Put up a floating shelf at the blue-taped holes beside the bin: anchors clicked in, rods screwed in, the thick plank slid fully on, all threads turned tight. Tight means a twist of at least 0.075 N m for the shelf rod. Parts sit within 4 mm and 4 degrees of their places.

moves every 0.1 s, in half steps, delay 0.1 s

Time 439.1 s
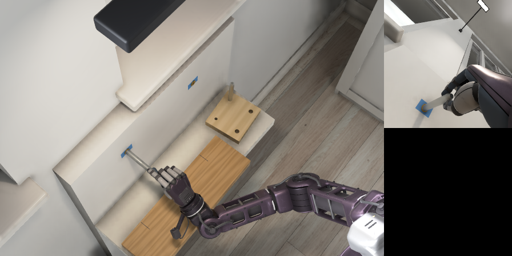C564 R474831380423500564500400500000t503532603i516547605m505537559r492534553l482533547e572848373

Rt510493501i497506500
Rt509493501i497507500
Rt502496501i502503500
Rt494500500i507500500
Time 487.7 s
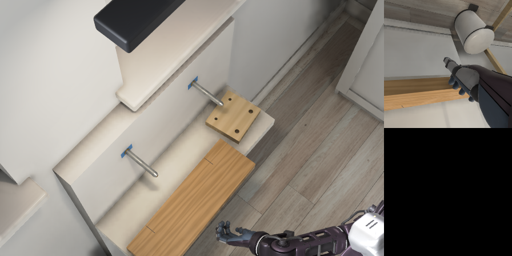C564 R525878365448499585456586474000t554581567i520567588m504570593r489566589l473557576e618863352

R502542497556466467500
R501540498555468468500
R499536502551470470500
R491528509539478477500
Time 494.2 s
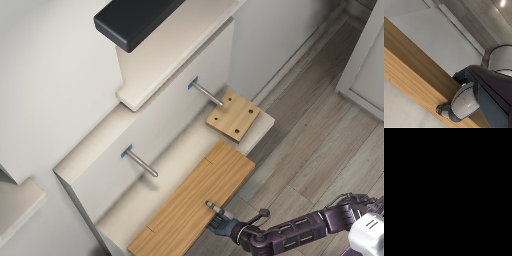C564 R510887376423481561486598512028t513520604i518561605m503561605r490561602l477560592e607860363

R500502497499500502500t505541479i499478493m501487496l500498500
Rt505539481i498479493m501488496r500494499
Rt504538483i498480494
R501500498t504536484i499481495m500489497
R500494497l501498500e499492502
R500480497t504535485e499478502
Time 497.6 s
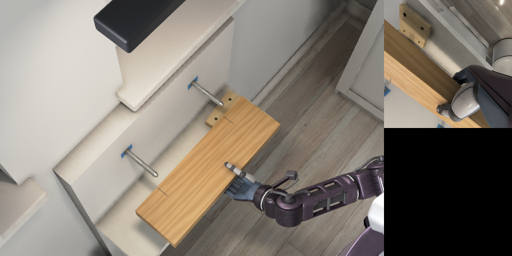C564 R522835388426481564483598510029t512521604i516562605m503563605r489563602l476561592e619822376

R503468520
R500480510
R500488503
Rt508538481i501475492l499496500
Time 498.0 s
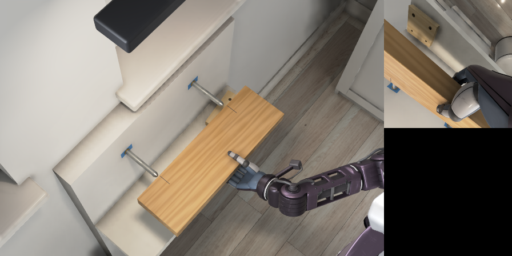C564 R523831391426480564483598510029t512521604i516562605m503563605r489563602l476561592e620821379

hold
hold
R498496499500500503500
R497496500502500501500
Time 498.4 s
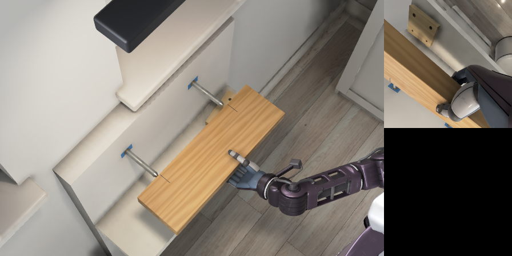C564 R523831391426480564482598510029t513521604i519562605m504563605r489563602l476561592e620820379

R494496501
R493494503t506537482i498476493l500496500
R490494503
R491494506
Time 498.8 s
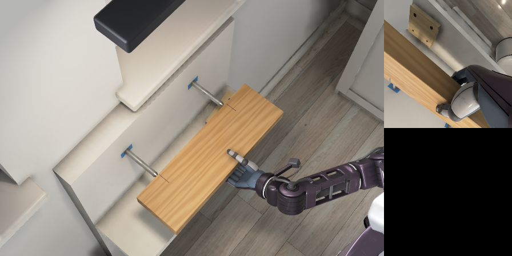C564 R522831392426481564484598511029t513521604i519562605m504563605r489563602l477561592e619820379

R491494506
R491494506
R489492505
R491492506
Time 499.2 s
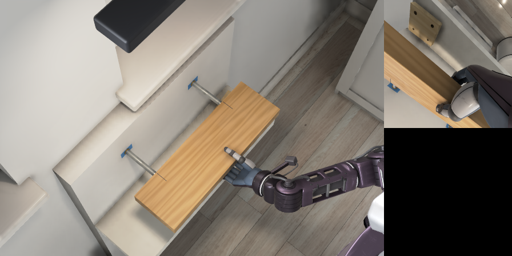C564 R520831394426481564483598511029t513521604i519562605m504563605r489563602l477561592e617820380

R491494506t506536483m500485496
hold
hold
hold
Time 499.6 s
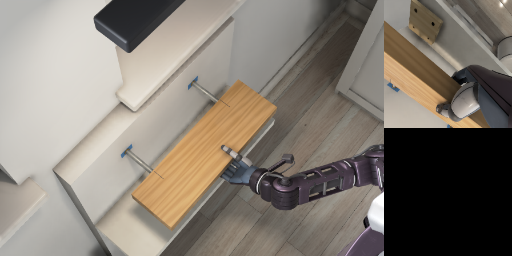C564 R519831395426480564483598511029t513521604i519562605m504563605r489563602l477561592e616820380

hold
hold
R502492497t506535484i498477493
R504492495
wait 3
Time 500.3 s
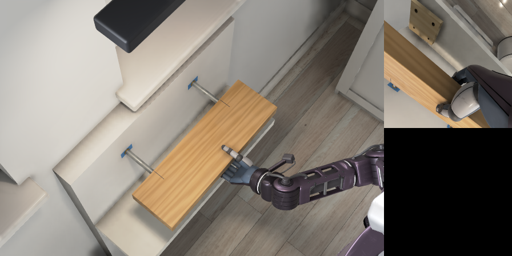C564 R519831395426481564484598511029t513521604i518562605m504563605r489563602l477561592e616820380

R483494510
R468494524500502503500
R454492536
R449492540
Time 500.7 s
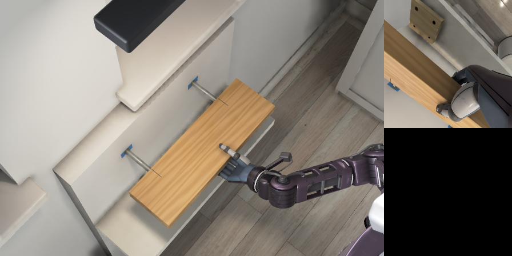C564 R515831398426481564484598511029t513521604i518562605m504563605r489563602l477561592e612820382

R448494541500500503500
R450494538
R459494532
R467492525
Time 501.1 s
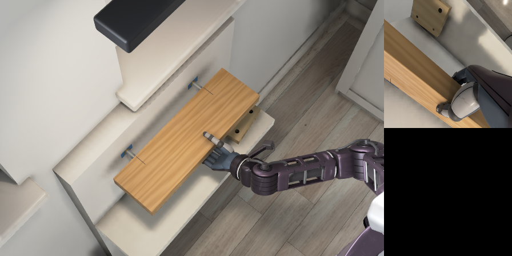C564 R506831406426481565484598511029t513521604i518562605m504563605r489563602l477561592e604818384

R478492516
R486494509
R492494504
hold
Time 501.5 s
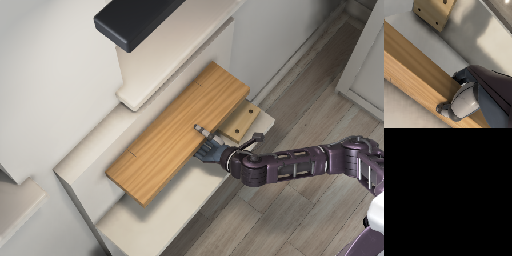C564 R502831409426481564484598511029t513521604i518562605m504563605r489563602l477561592e601818385

hold
R498496499
hold
hold
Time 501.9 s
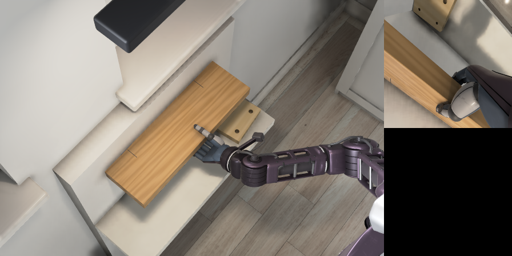C564 R502831409426481564484598511029t513521604i518562605m504563605r489563602l477561592e601818385

hold
R500496497
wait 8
R500498497500500500500t503521493i499487497m500492498r501496500l500498500
Rt500502500i500499500m500499500r500499500l500499500
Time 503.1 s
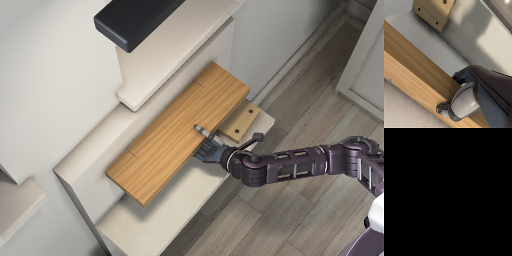C564 R502831409426481564485598511029t513521604i518562605m504563605r490563602l477561592e601818385

Rt500498500i500502500m500502500r500502500l500502500
Rt500496500i500504500m500504500r500504500l500504500
Rt500488500i500508500m500508500r500509500l499511500
Rt500487500i500510500m500511500r500511500l499512499
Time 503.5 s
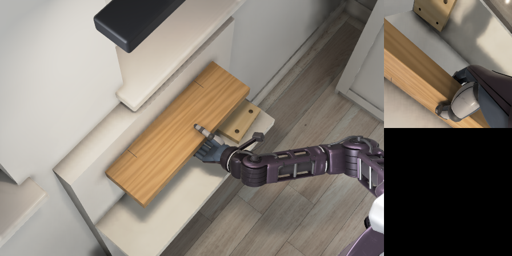C564 R502831409426480564484598512039t513516604i518568605m504568605r490568602l477566592e601818385

Rt500491500r500508500l500508499
Rt500497500i500500499m500501500r500500499l501502500
R506502492i500496500m500496500r500496500
R515498486m500495500
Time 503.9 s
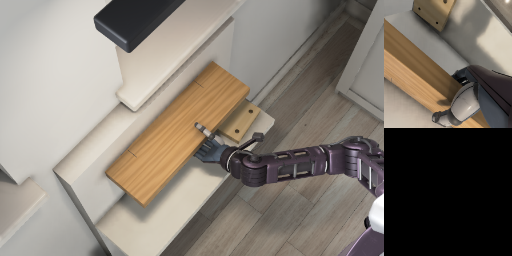C564 R502831409426480564484598511053t513508605i518572605m504574605r490573602l477574592e601818385

R529498474l500499500
R541498463
R555502451
R565506441
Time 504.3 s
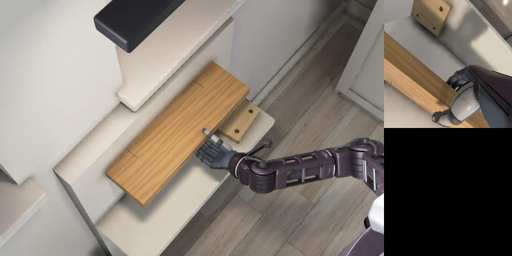C564 R509831402426481564484598511050t513508605i518570606m504571605r490571602l477573592e608819383

R569512439
R568516441
R558514448
R543510462
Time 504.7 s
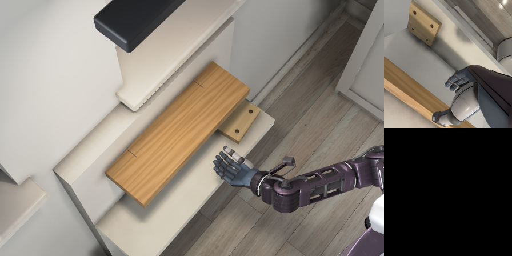C564 R523834391426481564484598511050t513508605i518570606m504571605r490571602l477573592e619821379

R525506476
R511504488
hold
hold
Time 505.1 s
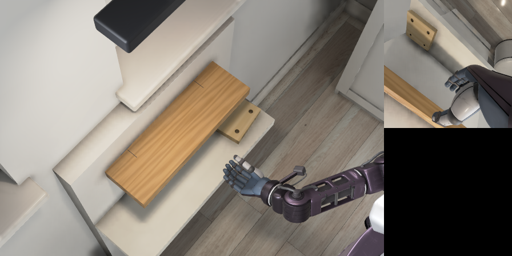C564 R526835388426481564484598511050t513508605i518570606m504571605r490571602l477573592e622821377

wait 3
R496500499
hold
R497502500
hold
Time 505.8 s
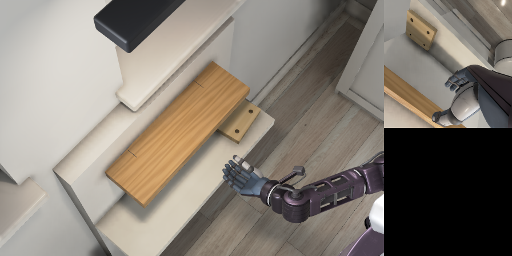C564 R526835389426481564484598511050t513508605i518570606m504571605r490571602l477573592e621821377

hold
hold
hold
hold
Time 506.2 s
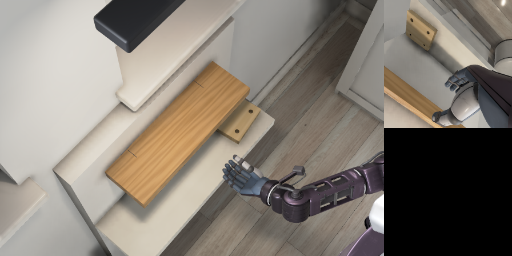C564 R526835389426481564484598511050t513508605i518570606m504571605r490571602l477573592e622821377

hold
hold
hold
hold
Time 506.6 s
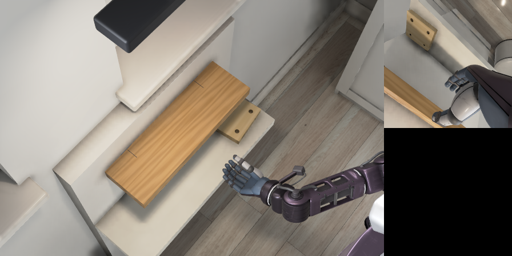C564 R526835389426481564484598511050t513508605i518570606m504571605r490571602l477573592e622821377

done
